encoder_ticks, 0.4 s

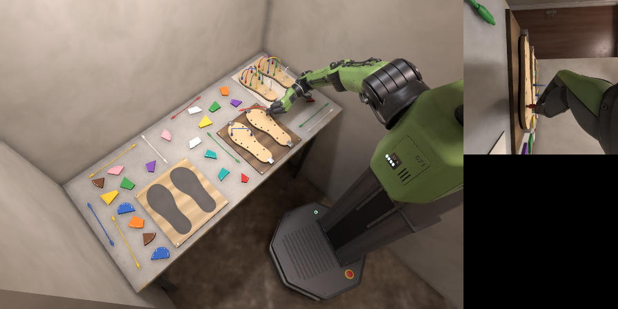R joints -32 44 25 85 -18, 141 -559 58, 77 -31 -55, 52 81 26, 0, tips 15 38 125, 16 53 126, 6 45 66, -10 42 59. Torso joints 847. Base. Camera 599 144 1105, -18 -46 -87, -94 35 1
1686,2545,2333,3017,1843,0,15,38,125,16,53,126,6,45,66,-10,42,59,847,0,0,2048

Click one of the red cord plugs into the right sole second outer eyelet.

1686,2544,2332,3016,1843,0,15,49,122,18,42,123,7,45,66,-10,42,59,846,0,0,2048
